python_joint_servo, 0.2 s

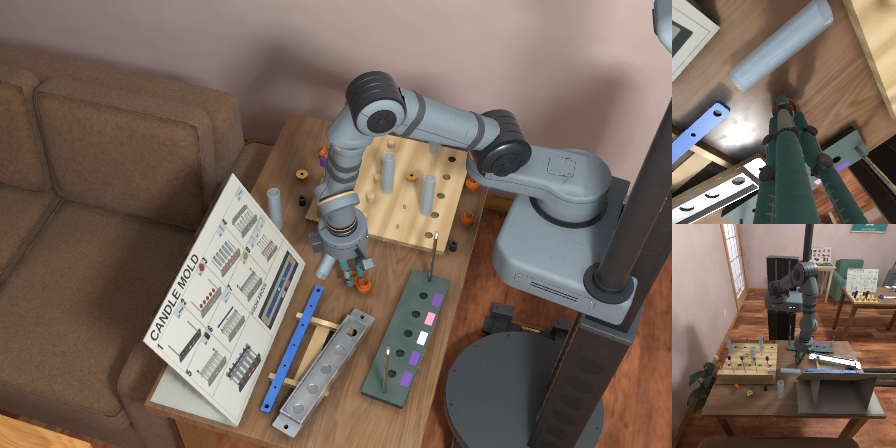R joints -8 -29 51 120 -15 18 33, 446 182 33, -6 -11 -99, 18 -98 10, 21. Torso joints 801. Base. Camera 23 1120 1498, 27 -56 -78, -90 -43 -1
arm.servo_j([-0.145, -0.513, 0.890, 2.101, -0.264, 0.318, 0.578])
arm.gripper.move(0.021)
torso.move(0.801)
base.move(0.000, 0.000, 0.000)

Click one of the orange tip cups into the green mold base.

arm.servo_j([-0.146, -0.501, 0.807, 2.119, -0.253, 0.392, 0.517])
arm.gripper.move(0.012)
